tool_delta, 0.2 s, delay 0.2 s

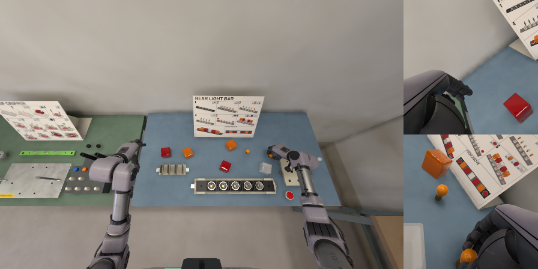R 450 850 234, 0 100 0, -50 0 86, 16, tips 15 31 124, 22 62 125, 5 63 125, -11 40 62, -27 38 56. L -309 661 181, 0 100 0, 0 0 -100, 96, tips 15 12 123, 26 -105 124, 5 -106 125, -16 -106 122, -40 -102 103. Base. Head 0 66. Camera 892, 0 91 41, 100 0 0

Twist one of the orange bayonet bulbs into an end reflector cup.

R520488442500501497485t504531487i499483494m500484493r500501495l500501497 L500500500t500500500i500500500m500500500 B500500500
